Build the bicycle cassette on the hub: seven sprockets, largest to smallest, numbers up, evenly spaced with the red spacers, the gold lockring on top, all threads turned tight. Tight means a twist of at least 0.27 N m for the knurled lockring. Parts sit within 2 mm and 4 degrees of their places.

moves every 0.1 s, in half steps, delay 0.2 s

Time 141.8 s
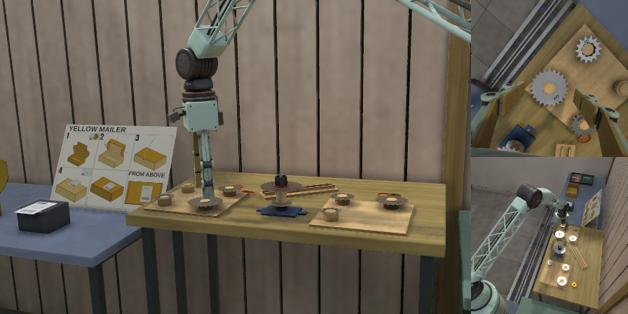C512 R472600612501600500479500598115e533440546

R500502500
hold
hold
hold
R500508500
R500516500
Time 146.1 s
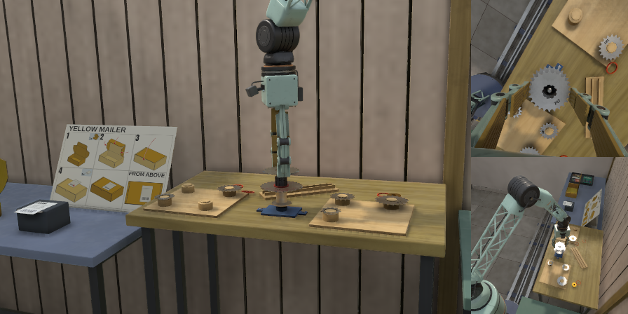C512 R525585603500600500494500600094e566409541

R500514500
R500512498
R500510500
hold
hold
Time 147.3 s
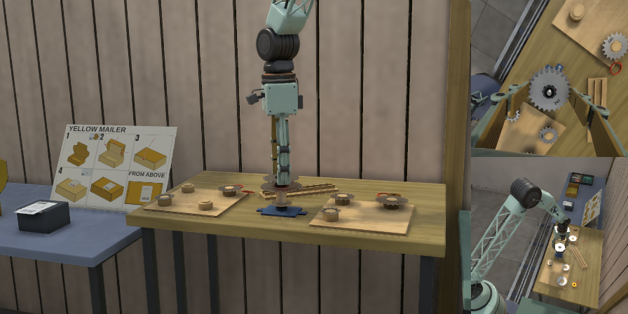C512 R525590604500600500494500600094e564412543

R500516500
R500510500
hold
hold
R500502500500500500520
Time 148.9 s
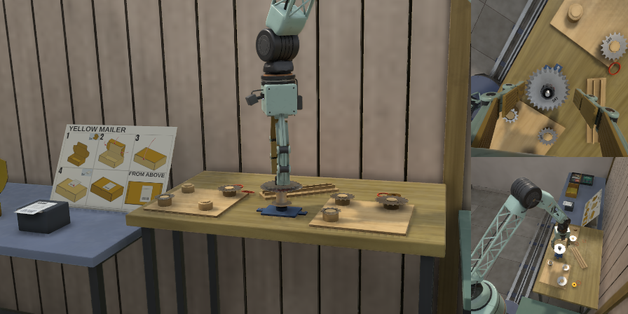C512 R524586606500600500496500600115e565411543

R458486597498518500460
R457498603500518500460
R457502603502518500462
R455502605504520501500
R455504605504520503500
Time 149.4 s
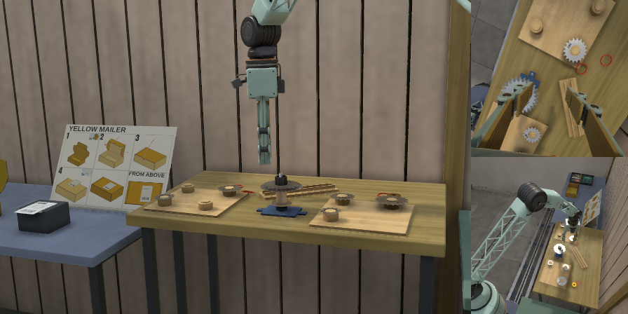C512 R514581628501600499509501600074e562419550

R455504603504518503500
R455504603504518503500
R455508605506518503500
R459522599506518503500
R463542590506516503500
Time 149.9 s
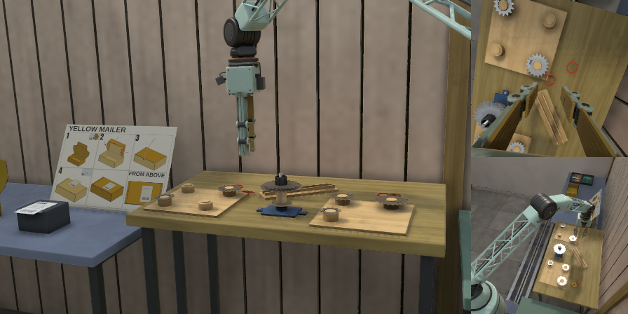C512 R501581658501600498529502596055e555447568

R470568570506512503500
R482586542
R491590519506504503500
R495578505
R498558500504500501500
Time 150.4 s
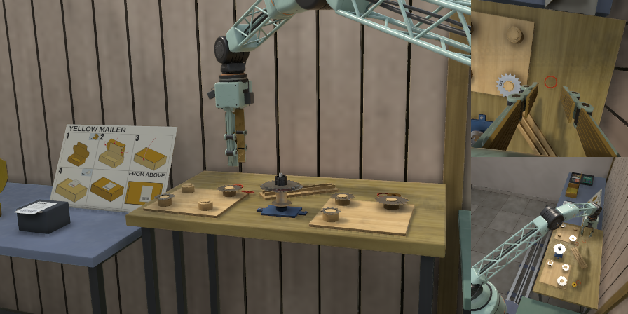C512 R495597674501600498538501593055e550474578

R500538500
R500524500
R500512500
R500504500
hold
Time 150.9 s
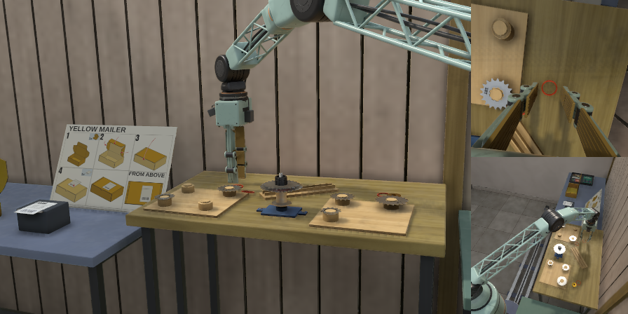C512 R495607674501600500538500593055e549478579

R500502500
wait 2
R500508500
R498516500
R498522500
R500520500
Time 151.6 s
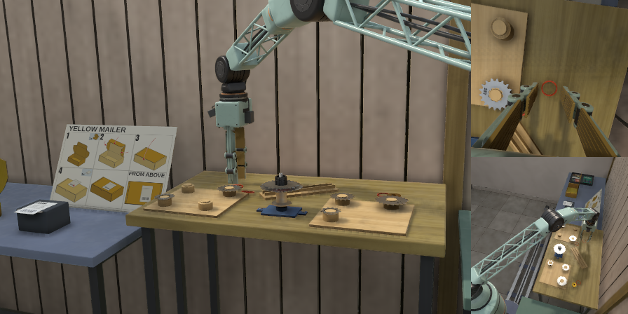C512 R495608674500600500538500593055e549478579

R500512500
R500506502
R500502500
R500502500
hold
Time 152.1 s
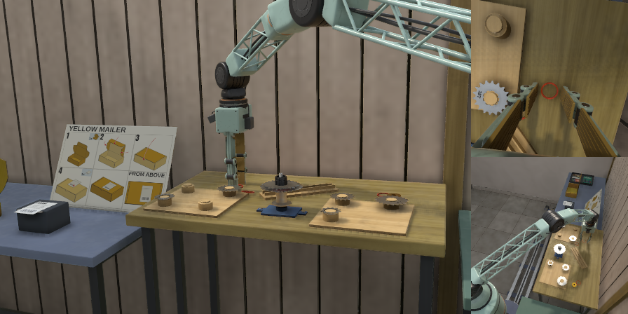C512 R495612674500600500538500593055e549481580

R500502500500500500475
hold
hold
hold
hold
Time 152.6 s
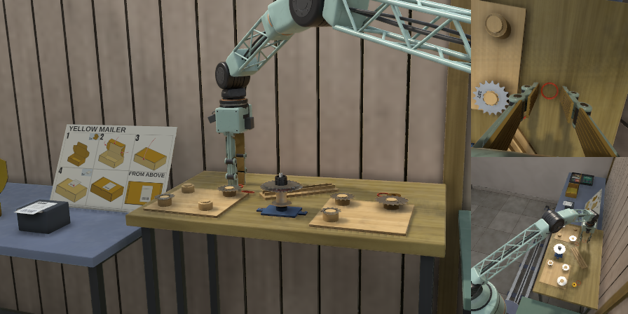C512 R495612674500600500538500593045e549481580

hold
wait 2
R500490500
R503476494
R509456477500502500500
R518446456500506500500
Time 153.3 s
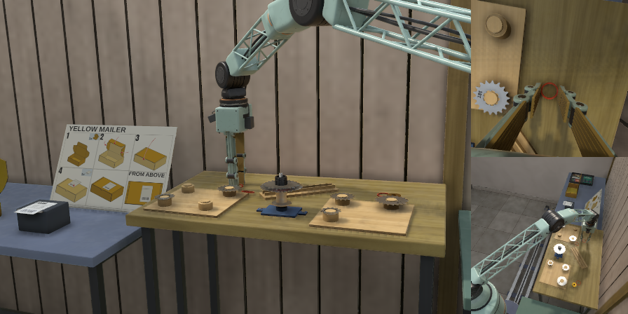C512 R495611674500600500538500593040e549480580

R530448432500508500500
R536458416498508500500
R541466409496510497500
R542466407494510497500
R540466407494510497500
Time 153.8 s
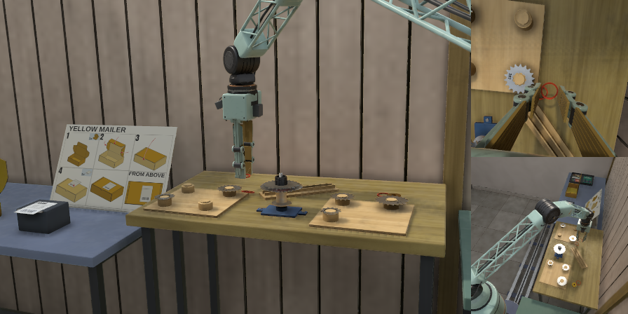C512 R502599657499600503543498590040e553454571

R539464409494510497500
R539466409492510497500
R539466409492510497500
R539468409494510497500
R539466409494510497500
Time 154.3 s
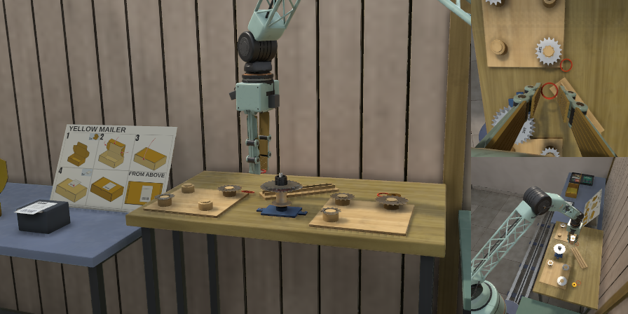C512 R513590632499600502552499585040e559429557

R537468414494510497500
R533472422494508497500
R527480437494506497500
R523488451494506497500
R512504471
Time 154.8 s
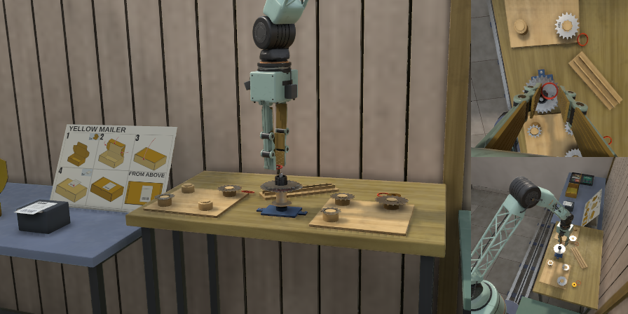C512 R523582609499600502559499581040e566410542

R504514488
R500514500
R500508502
hold
hold
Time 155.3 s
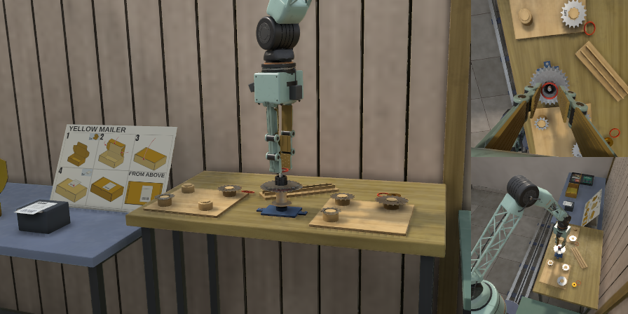C512 R525583603500600499561500580040e566408540

hold
R500508500
R500516500
R500518500
R500516500
R500516500
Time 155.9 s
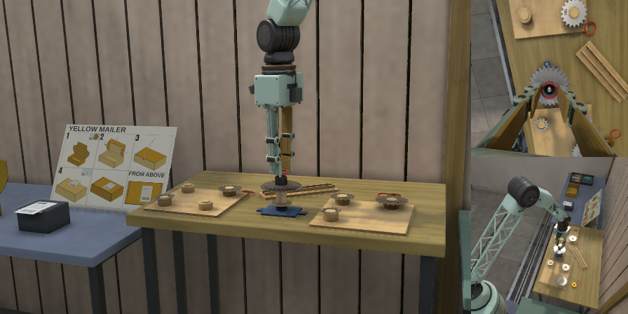C512 R525585603500600500561500580040e565410541

R500516500
R500518500
R500522500
R500520500
R500514500
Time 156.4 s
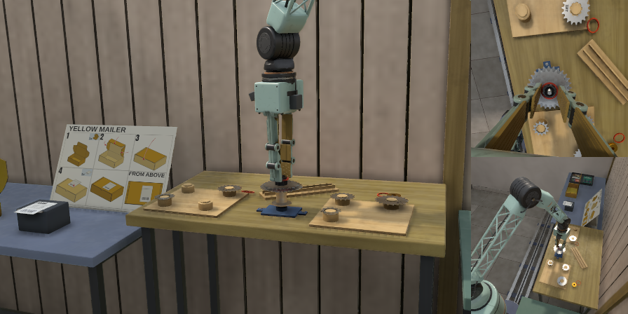C512 R525589603500600500561500580040e564412543

hold
hold
R500502500500500500516
hold
hold
hold
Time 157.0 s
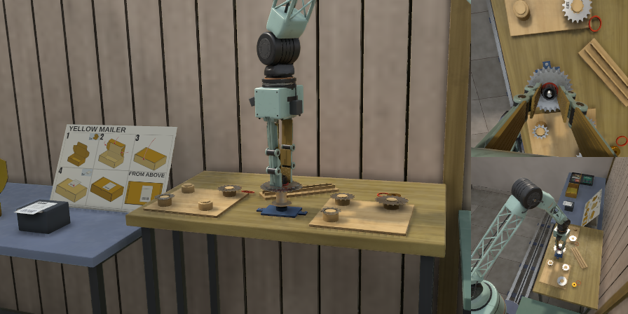C512 R525592603500600500561500580040e563413544

hold
hold
R500500500
R500490500
R504476501
R520456499500502500500
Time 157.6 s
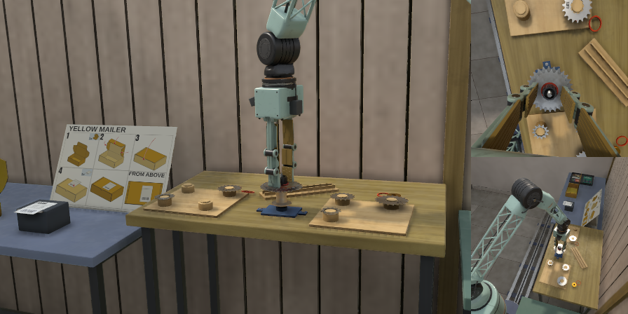C512 R525592603500600500561500580056e563413544

R543448498500504500540
R573470496500506500540
R596502494500506500540
R606520493498508500540
R608520491498508498531
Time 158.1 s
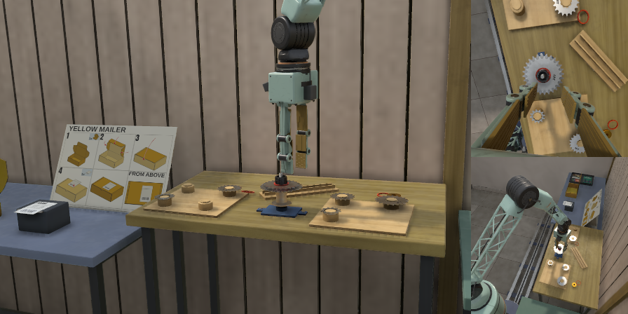C512 R537583603500600501563500578065e571406540

R608520493498506498500
R606520493498506498500
R606518493500508498500
R606520493501508496500
R606520493501508496500
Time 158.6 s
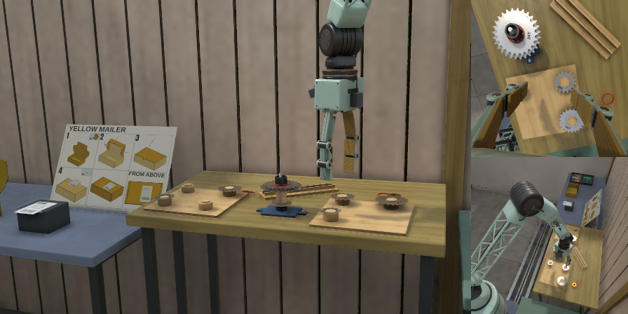C512 R566589601498600500568501573103e587403545

R602520494499506496500
R590518493499506496500
R576520495499506496500
R551526497
R533532499501502496500
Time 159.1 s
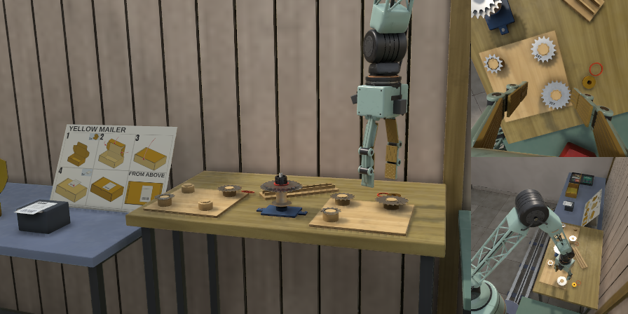C512 R594594599498600500573501568103e606403550

R514530500
R504522499
R500512500
R500506500
hold
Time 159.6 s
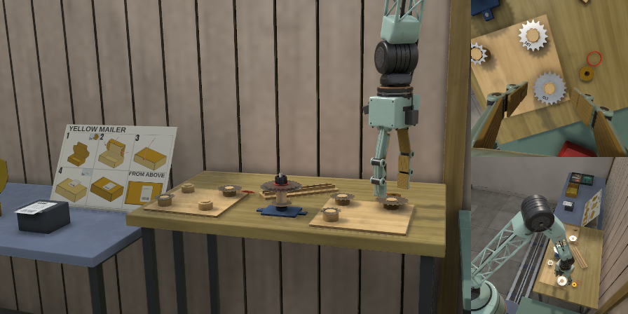C512 R599601598500600500574500567103e607407555

hold
hold
R500506500
R500514500
R500520500
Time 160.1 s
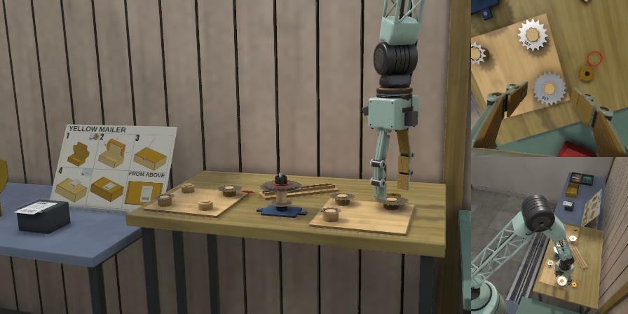C512 R599601598500600500574500567103e607407555

R500522500500498500500
R500516500
R500508502500500500500
hold
hold
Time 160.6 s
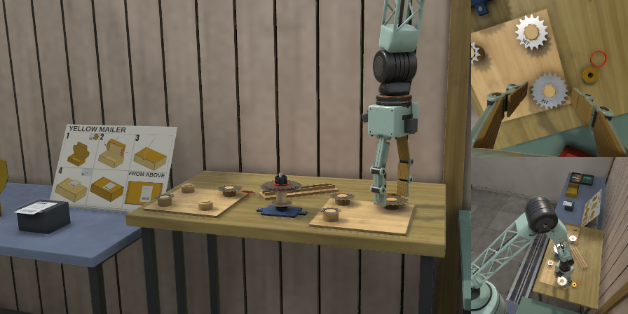C512 R599606599500600500573500568103e606411559

R500500500500500500471
hold
hold
hold
hold
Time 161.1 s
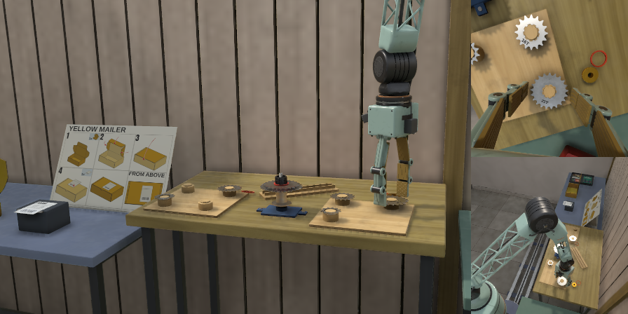C512 R599606599500600500574500568087e606411559

hold
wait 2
R498488500
R496474499
R484452500
R467440501500502500500
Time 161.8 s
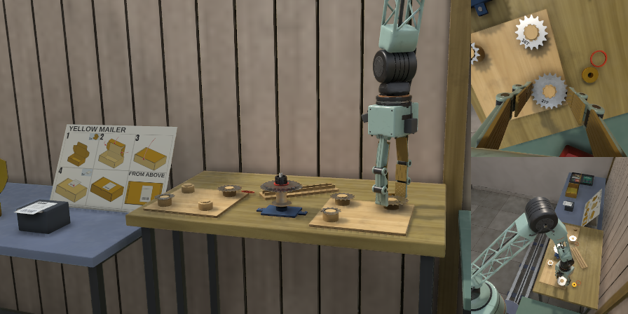C512 R598604599500600500574500568083e606409557

R441444504498504500500
R416458506498506500500
R402474506498506500500
R396478505500504502500
R396482505501506504500
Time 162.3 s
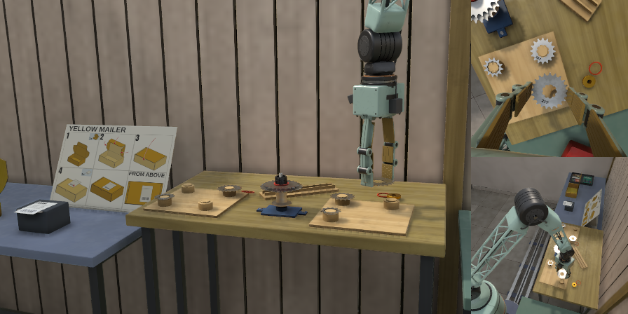C512 R584591600501600500576499565083e596402547

R396482505499506504500
R398484508499506504500
R398484508499506504500
R398482506501506504500
R400482506501506504500
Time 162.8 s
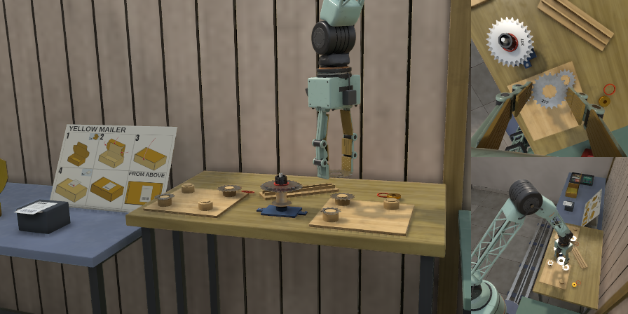C512 R556586602502600499580499561083e581403542

R406484507499506504500
R414486506499504504500
R429492504501504504500
R447498504
R469508504
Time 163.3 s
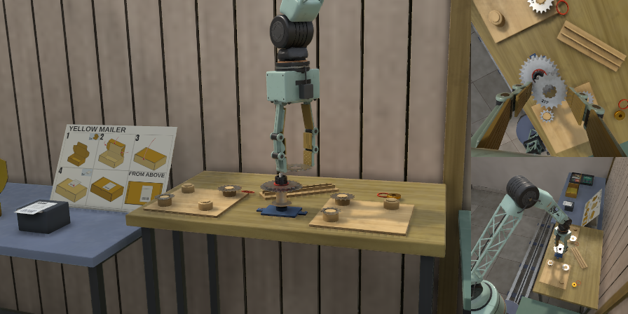C512 R533582603502600499582499557083e570406540

R488516502500502502500
R498514500
R502508500
hold
R500500500
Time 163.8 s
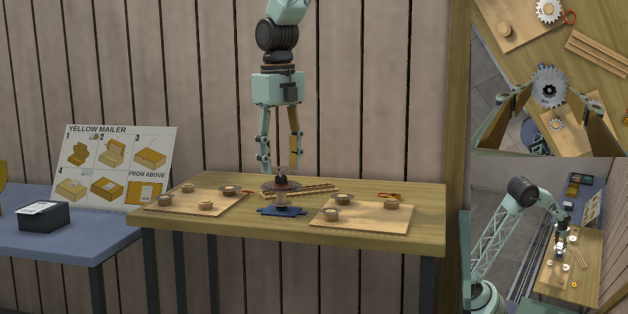C512 R525584604500600500584500555083e566409540

hold
hold
R500508500
R500516500
R500518500
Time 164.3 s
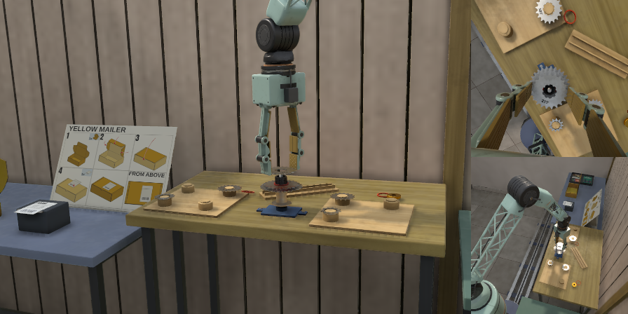C512 R525584604500600500584500555083e566409540

R500516500
R500512500
R500510500
hold
hold
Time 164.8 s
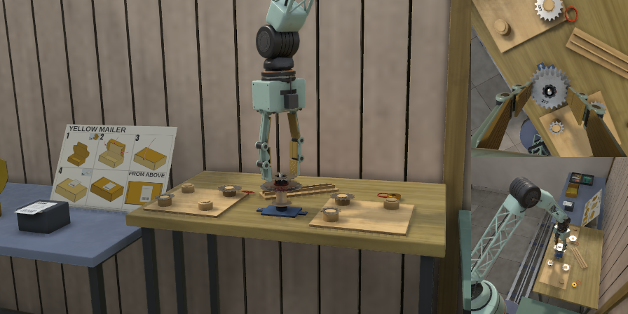C512 R525588604500600500584500555083e564411542

R500500500
hold
R500502500
R500510500
R500518500
R500518500
R500512500
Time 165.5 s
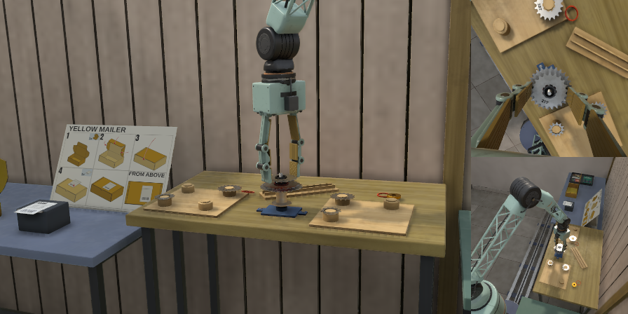C512 R525590603500600500584500555083e564412543

R500506500
hold
hold
R500502500500500500520
hold
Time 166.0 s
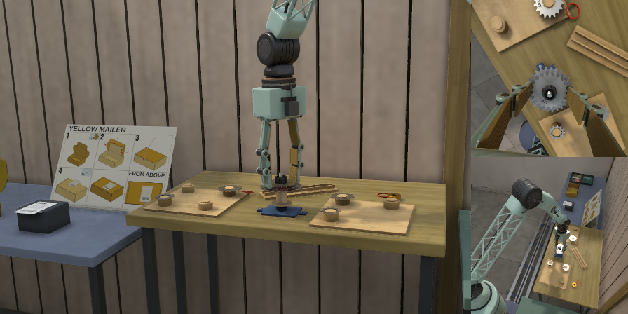C512 R525592603500600500584500555083e563413544

hold
hold
hold
hold
R500492500
R502480500
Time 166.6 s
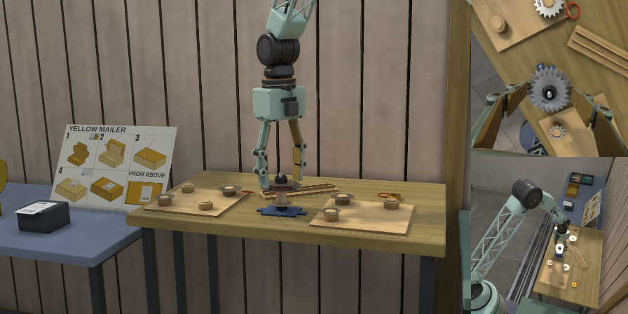C512 R525593603500600500584500555103e563414544

R515462506
R536448513
R563452525500502500460
R588476535500504500460
R601500539498504500460
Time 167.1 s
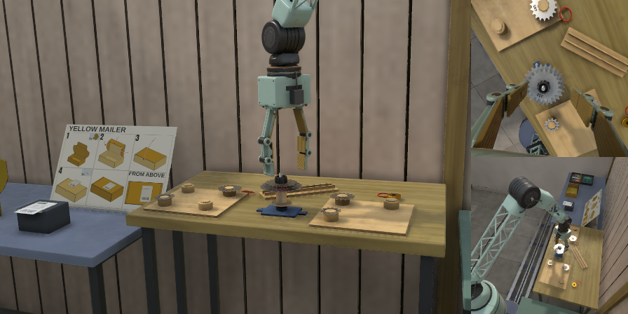C512 R532582606500600501584500555103e571407541

R605508541498504500460
R605506541500504498470
R605506541501504496500
R607506542501504496500
R605508541502504498500
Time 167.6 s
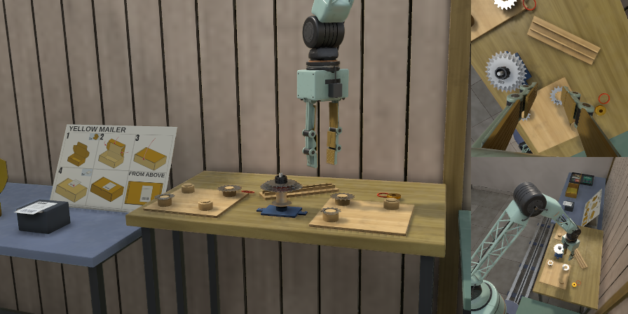C512 R558583616499600500586501552056e584406547

R605508541502504498500
R605506541501504496500
R603512541501504496500
R600524539
R586544533503502496500
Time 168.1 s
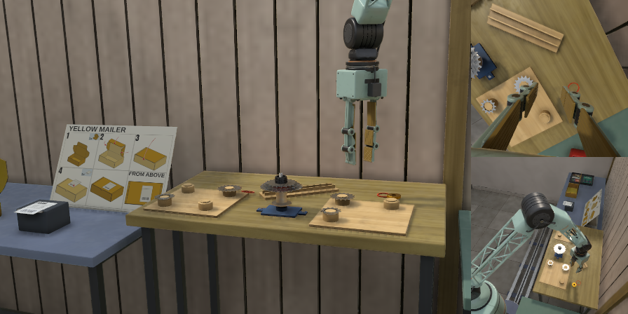C512 R586585627499600499587502549056e602408555

R561568525503502496500
R534578515503502496500
R513572506
R502554500
R498538498
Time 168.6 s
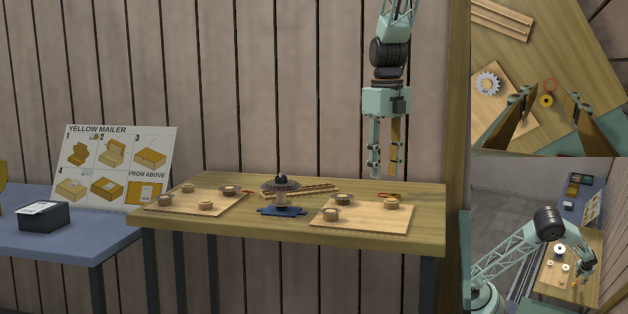C512 R604600634499600499588501547056e613418566

R498522500
R500510500
R500504500
hold
hold
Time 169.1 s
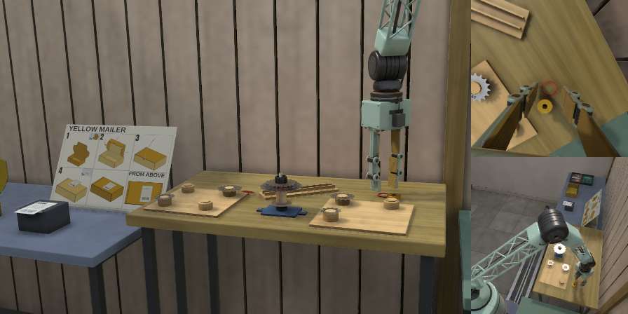C512 R604608634500600500588500547056e612423571

hold
R500508500
R498516500
R500522502
R500520500
R500512500
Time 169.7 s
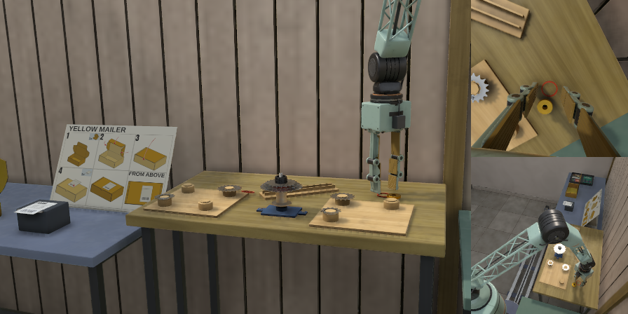C512 R604609634500600500588500547056e612424572

R500506500
hold
R500502500500500500475
hold
hold
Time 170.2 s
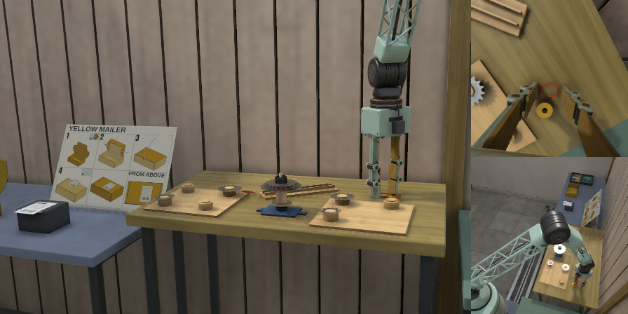C512 R604612634500600500588500547056e611427573

hold
hold
hold
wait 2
R500490500
R498476500
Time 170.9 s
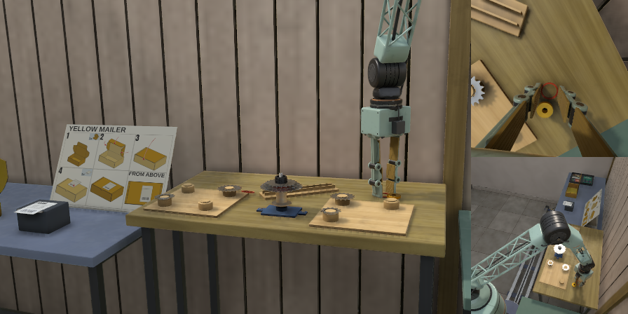C512 R603612634500600500588500547040e611427573

R487450494500498500500
R473434490498492500500
R449434478498486500500
R425448473498480500500
R410462465498476500500
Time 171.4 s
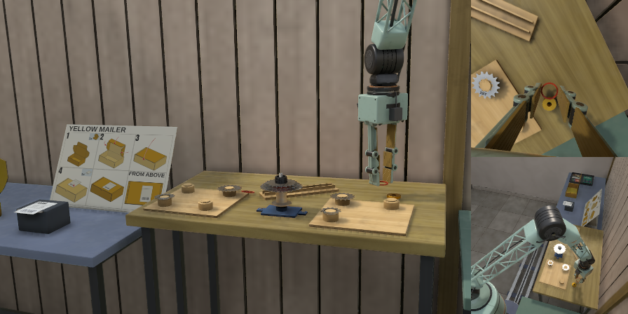C512 R599601632500600501586500550040e610420568

R404472462498474500500
R404478464498474502500
R404478464498474502500
R404478462497474504500
R404478462497474504500
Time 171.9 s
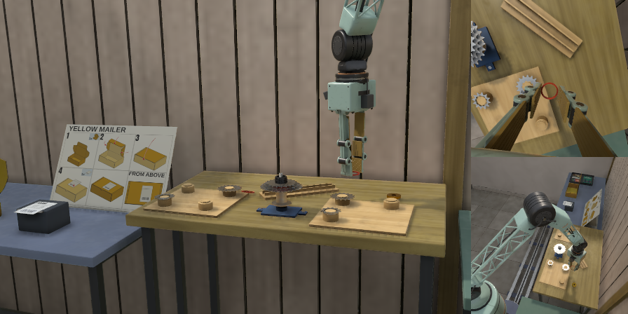C512 R575592623501600501573499569040e596412557

R404478462498474502500
R404478462498474502500
R404478462499474504500
R406478464499474504500
R412478467497476504500
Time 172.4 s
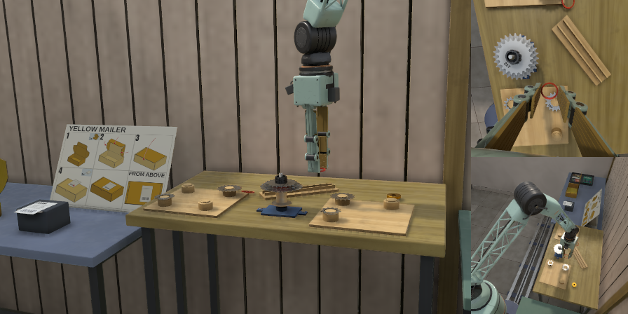C512 R549585613502600500554499584040e580408548

R419480470498478502500
R435488474498482502500
R448496480499486504500
R469506490499490504500
R488514496
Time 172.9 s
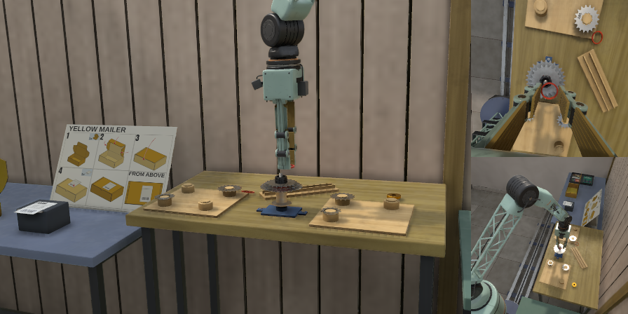C512 R528581604501600500535499594040e569407540

R498514500
R502508500
hold
hold
hold
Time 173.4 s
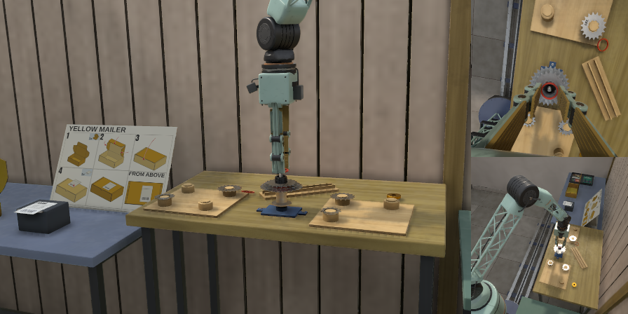C512 R525583603500600500532500595040e566408540

R500510500
R500520500
R498522500
R500518500
R500518500
R500520500
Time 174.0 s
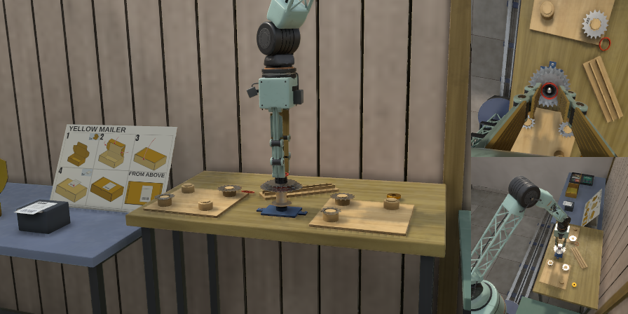C512 R525587603500600500532500595040e565410542

R500518500
R500514500
R500508500
hold
hold
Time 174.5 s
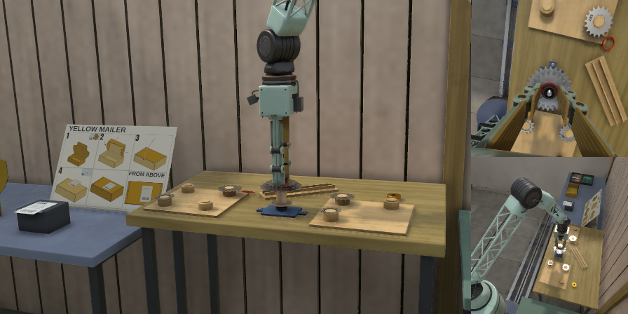C512 R525591604500600500532500595040e564412544

R500502500500500500516
hold
hold
hold
R500496500
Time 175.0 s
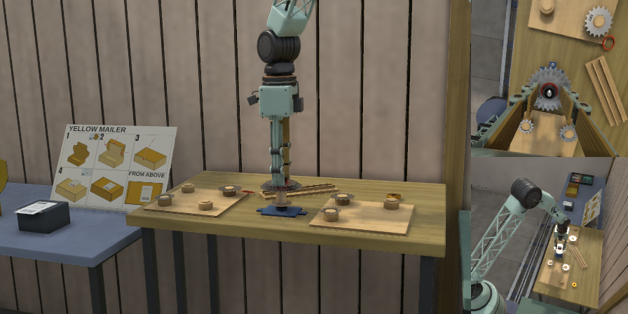C512 R525591604500600500532500595056e564412544

R500486500
R495470505500498500500
R486452514500494500500
R469462534500488500535
R450492555500480500500
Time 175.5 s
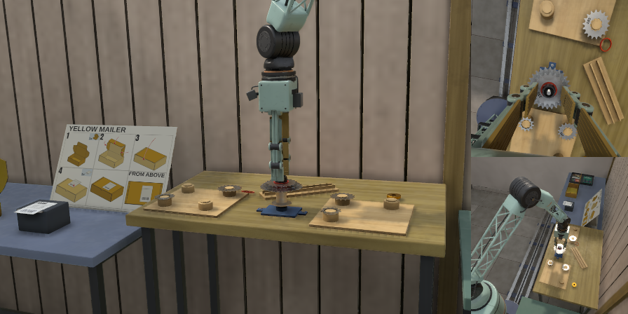C512 R524585605500600500531500595056e565410541

R435522571498476498500
R433530575500474500500
R433528573502472502500
R433528575504472503500
R433528575504474503500
